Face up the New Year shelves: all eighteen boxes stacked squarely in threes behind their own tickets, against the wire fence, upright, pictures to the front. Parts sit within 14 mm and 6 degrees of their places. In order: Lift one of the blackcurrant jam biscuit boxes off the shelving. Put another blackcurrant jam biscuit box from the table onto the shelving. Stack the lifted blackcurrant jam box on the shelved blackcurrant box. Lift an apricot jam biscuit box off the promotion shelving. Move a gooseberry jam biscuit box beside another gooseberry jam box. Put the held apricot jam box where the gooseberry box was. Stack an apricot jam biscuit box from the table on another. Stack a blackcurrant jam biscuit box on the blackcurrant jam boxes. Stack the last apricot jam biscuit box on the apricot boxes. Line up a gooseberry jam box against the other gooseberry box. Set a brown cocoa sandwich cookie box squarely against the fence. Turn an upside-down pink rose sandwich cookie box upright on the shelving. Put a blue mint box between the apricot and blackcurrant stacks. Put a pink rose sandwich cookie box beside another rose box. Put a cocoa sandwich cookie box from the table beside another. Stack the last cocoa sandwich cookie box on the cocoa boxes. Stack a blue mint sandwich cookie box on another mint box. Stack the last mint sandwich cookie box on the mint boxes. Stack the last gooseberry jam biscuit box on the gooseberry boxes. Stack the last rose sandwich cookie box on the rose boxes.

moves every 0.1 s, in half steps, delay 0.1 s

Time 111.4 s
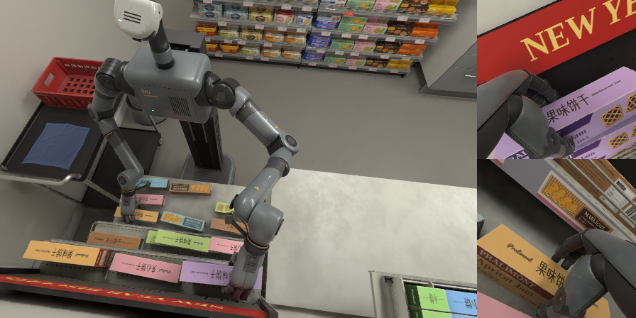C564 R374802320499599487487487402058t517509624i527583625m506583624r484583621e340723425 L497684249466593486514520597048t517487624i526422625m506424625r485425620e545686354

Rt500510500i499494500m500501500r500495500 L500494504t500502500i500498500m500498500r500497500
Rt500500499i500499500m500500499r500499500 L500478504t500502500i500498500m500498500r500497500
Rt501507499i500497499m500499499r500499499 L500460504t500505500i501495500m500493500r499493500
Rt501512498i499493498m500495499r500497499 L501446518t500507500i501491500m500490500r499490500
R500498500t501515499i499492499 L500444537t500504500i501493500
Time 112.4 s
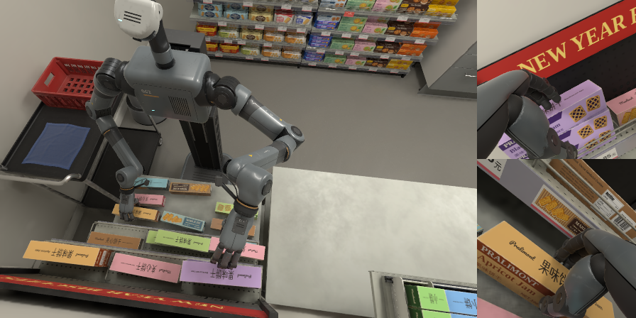C564 R375794322499599487487487402046t517514624i526576625m506576625r485577621e338722427 L489675271467591477516530594066t517495624i527412625m506412625r484412621e552688364

R500390494e456458492 L428594548499502493500
R500384480e460460481 L430602533504500491500
R497380471e466462468 L432606528505500489500
R497382466e468462458 L434606522507498488500
R496382462502498501500 L431608519510496487500
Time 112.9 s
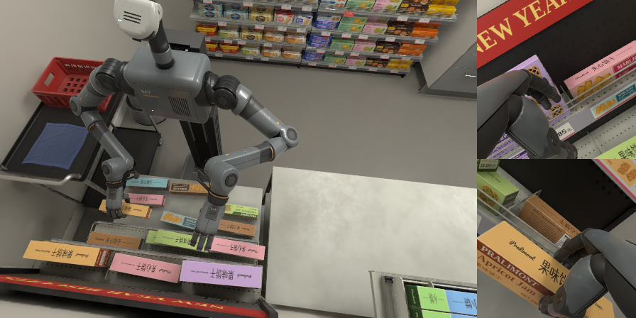C564 R374764318499599487487487402046t517514624i526576625m506576625r485577621e328712424 L470701282475594477518528594066t517495624i527412625m506412625r484412621e550699372

R495384459 L430608516513496484500
R494384458 L432608513514496482500
R494384458 L435606510516496483500
R495382459 L440598509516496483500
R497382460500498500500e491460440 L453576509512496486500
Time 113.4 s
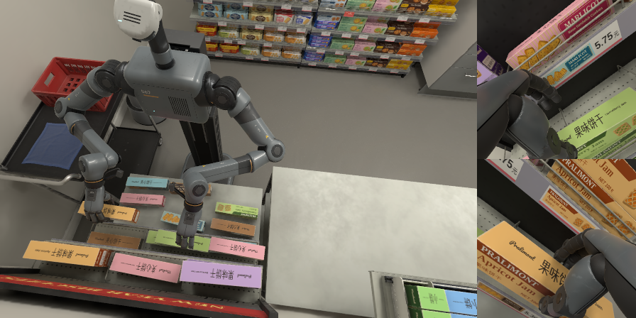C564 R372733307499599488488488402046t517514624i526576625m506576625r485577621e322702411 L452730286491599489518513598066t517495624i527412625m506412625r484412621e538709364

R496384462e493456439 L468550504508498490500
R497382460e498458436 L484524502
R497384460 L497506501500500500500
R498384458 L502500501
R496386453498500499500
